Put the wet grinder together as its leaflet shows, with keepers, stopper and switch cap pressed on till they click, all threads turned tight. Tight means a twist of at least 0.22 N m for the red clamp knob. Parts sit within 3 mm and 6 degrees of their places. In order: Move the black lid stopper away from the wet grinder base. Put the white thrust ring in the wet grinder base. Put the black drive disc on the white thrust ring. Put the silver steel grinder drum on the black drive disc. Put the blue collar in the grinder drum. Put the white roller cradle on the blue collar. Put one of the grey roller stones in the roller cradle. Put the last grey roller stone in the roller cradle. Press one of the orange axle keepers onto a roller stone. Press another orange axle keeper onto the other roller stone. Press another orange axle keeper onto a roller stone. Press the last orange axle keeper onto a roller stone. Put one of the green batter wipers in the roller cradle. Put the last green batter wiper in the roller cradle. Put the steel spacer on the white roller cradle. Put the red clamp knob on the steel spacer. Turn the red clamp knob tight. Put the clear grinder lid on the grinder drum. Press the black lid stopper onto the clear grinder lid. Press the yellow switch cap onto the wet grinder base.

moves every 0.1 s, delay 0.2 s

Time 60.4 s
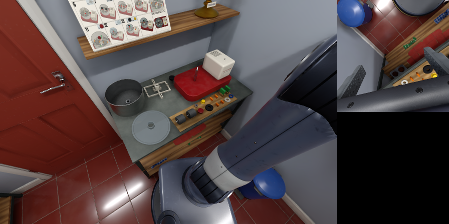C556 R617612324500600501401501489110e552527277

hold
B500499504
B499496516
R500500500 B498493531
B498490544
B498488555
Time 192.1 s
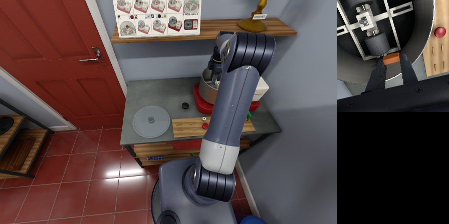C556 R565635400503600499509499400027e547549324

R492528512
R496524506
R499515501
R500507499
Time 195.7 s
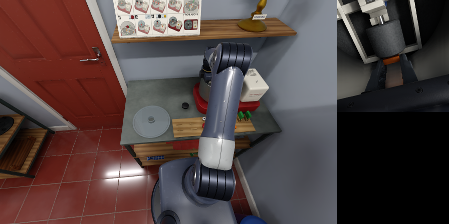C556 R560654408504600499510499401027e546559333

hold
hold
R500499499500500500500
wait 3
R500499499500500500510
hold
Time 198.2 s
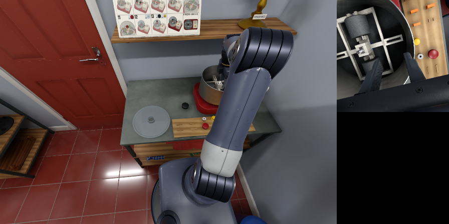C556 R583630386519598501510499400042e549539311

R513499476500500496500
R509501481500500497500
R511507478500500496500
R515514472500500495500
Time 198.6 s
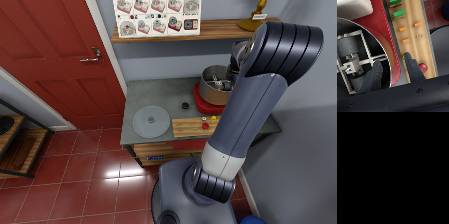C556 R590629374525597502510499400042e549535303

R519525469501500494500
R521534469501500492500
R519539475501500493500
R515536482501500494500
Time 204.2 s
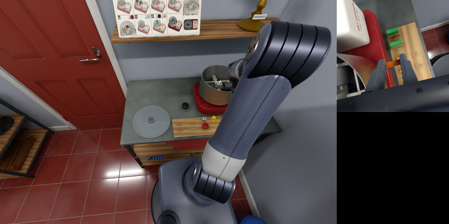C556 R603633369551586506509501400027e549534302

R497488518
R497491518
R494494528
R492498538
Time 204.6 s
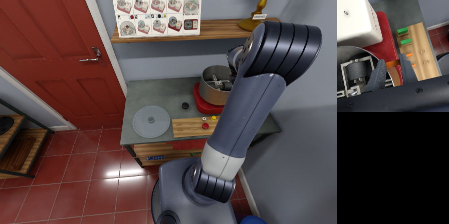C556 R601626380551586505508501400027e548536305

R491505540
R492510536
R494511527501499499500
R495511520
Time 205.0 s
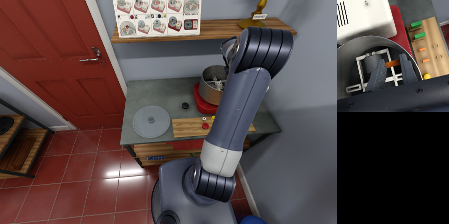C556 R597628394551586505508501400027e549543317

R494514522
R494520527
R495525525
R495527519
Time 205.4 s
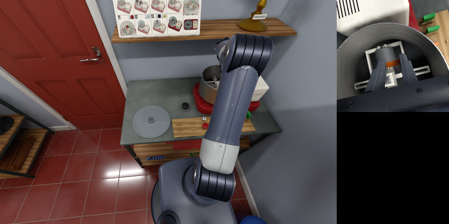C556 R594637407551586506509501400027e548551326

R497522510
R500516502
R501507499
hold
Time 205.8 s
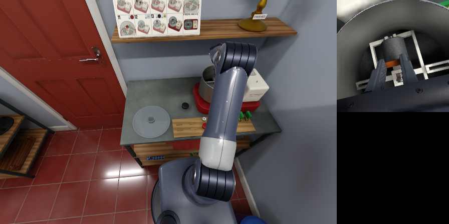C556 R593645411551586506509501400027e549558333

R500499499
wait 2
R499500498
R499501497500500501500
R500502497
R500503498
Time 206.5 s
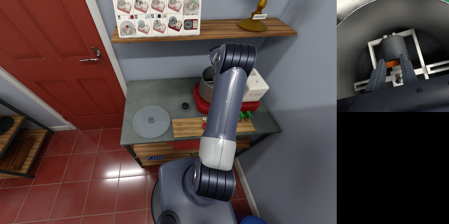C556 R593646411551586506509502400027e549559333

R500504499
R500505499
R500505499
R500505499
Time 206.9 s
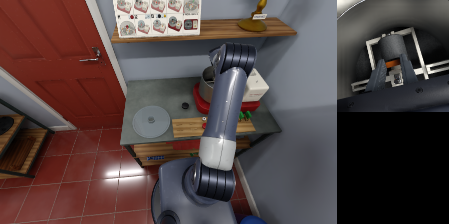C556 R593648411551586506509502400027e549559333

R500504499
R500504499
R500505499
R500505499
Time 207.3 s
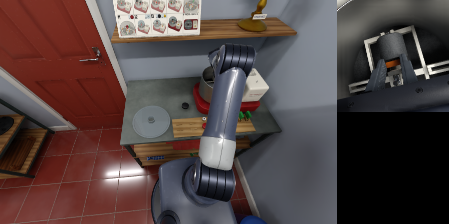C556 R593650411551586506509502400027e549560334

R500506498
R500508498
R500511498
R500512499
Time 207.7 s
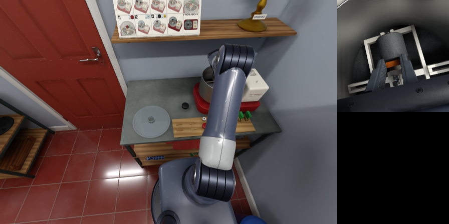C556 R593651411551586507509502400027e549560335

R500500500500500500500
R500499499499500501500
hold
hold
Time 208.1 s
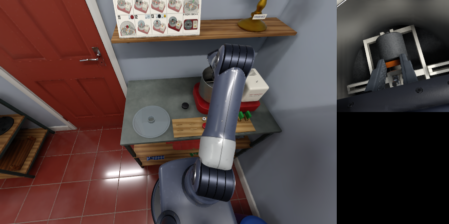C556 R593651410551586506510501400027e549560334

hold
hold
R500500499501501500510
hold
R500499499500500500500
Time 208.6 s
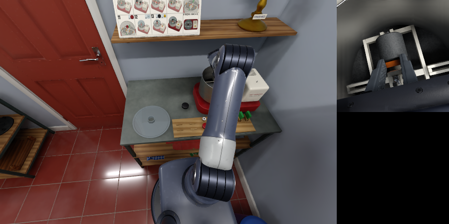C556 R593651411551586506509502400029e549560334

hold
hold
R500495499
R500488499
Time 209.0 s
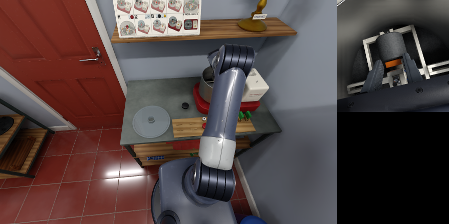C556 R593651410551586506509501400037e549561334

R500479496502503502500
R501473492504507503505
R502470484507515506500
R502472477511524511500
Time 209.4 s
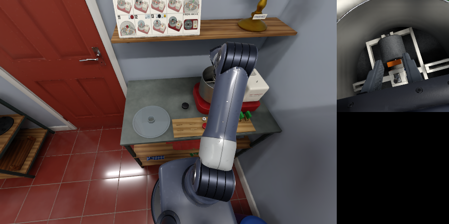C556 R593643409549587506504505400037e549556331

R502477474512527512500
R502485476510525510500
R501489480508522509500
R502491481506521508500
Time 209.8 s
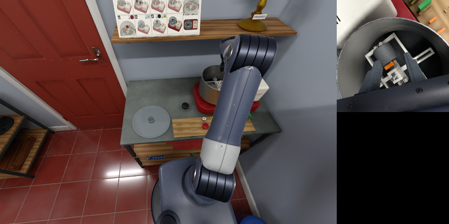C556 R594633399537593505466518408042e551547321

R502492478506524509500
R502493472507530512500
R503494468507535513500
R503497467506537513500
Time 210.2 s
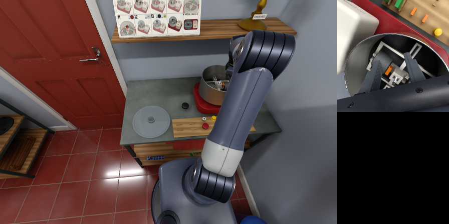C556 R595630389524597503431519430042e554542314

R503501469504536513500
R503504470502534513500
R503506476500528510500
R502506483499520507500
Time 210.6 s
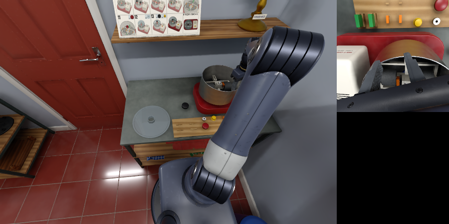C556 R597631375503600502401504483042e557539306

R501508484499519507500
R501509482498522508500
R501514481497529509500
R501519482495534511500
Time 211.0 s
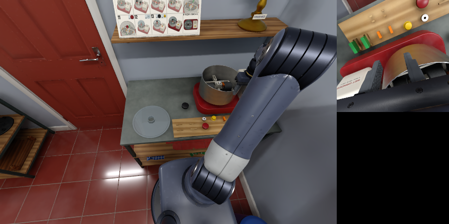C556 R597635367492600500402492517042e561538304

R500523485493536512500
R498526489491537512500
R497525495491533510500
R497522499491527509500
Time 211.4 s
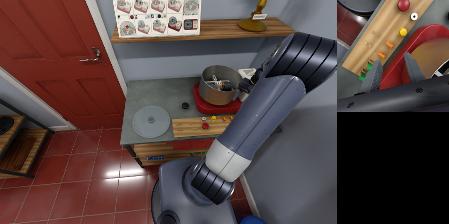C556 R597644362476597499423482562042e568542306

R497518500492522507500
R498516501493518506500
R497522503491520507500
R496533504488525508500
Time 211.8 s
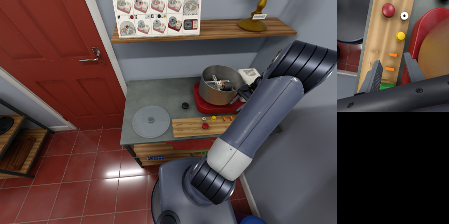C556 R596653362464593498453484587042e574549311

R496539504488525508500
R496541503489521507500
R498533501493513504500
R499521500497505501500
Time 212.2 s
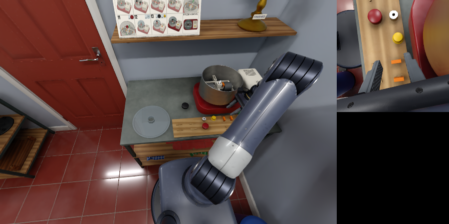C556 R594671364451587496490499599042e582561319

R499510500
R499504500
hold
hold
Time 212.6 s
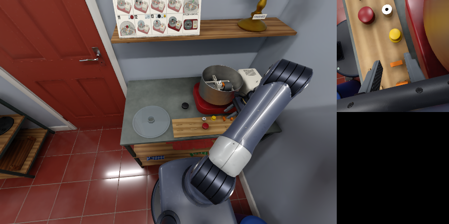C556 R594676364450587496492500600042e584566321

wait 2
R500505499
R500511499500500501500
R499518499
R499522499
R500519499
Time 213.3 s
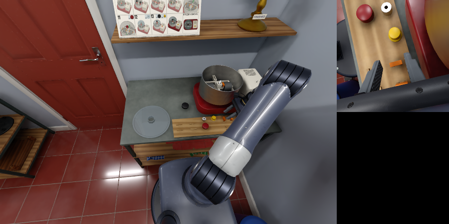C556 R594679364450586496492500600042e586569323

R500513499
R500506499
hold
hold
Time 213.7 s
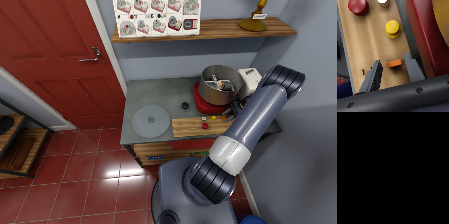C556 R594687364449586496492500600042e587573325

R499499499500500500474
hold
hold
hold
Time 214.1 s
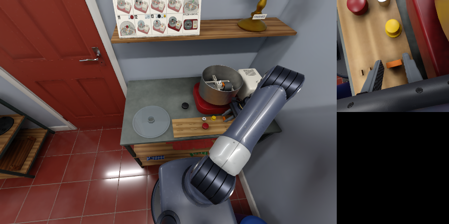C556 R594687364449586496492500600028e587573325

hold
hold
R500493500
R500486499
R498476497
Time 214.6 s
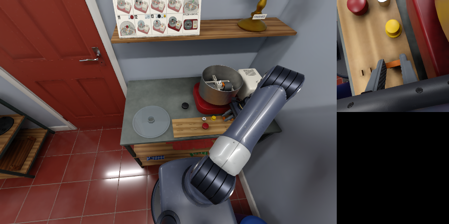C556 R594686364449586496492500600027e587572324

R497468496
R496460494
R495458492
R495461492
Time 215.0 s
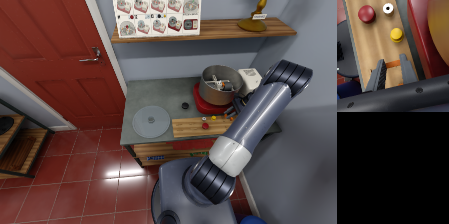C556 R593670362450586496492500600027e583563320

R495466493
R495472494
R496475496
R495469497
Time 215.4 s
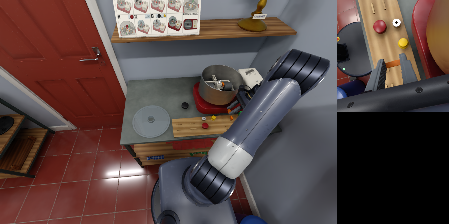C556 R591656360450586496492500600027e578553313

R493459500
R490454508
R489454517
R491463522
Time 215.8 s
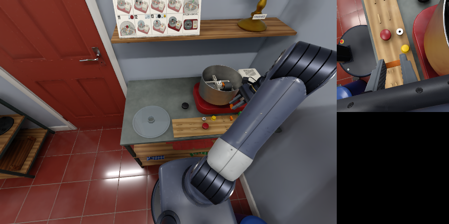C556 R588640361450586496492500600027e572546308

R492472524
R494483520501500501500
R495488517
R494489522
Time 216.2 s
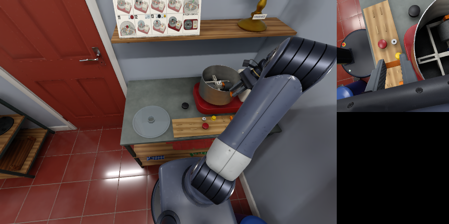C556 R585628370449586496492500600027e569545310

R492489532
R490494541
R489501545
R491508539
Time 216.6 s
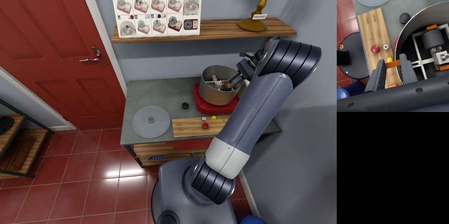C556 R581624387449586496491500600027e568551318

R493512529501501500500
R495512519
R496513515
R496518518
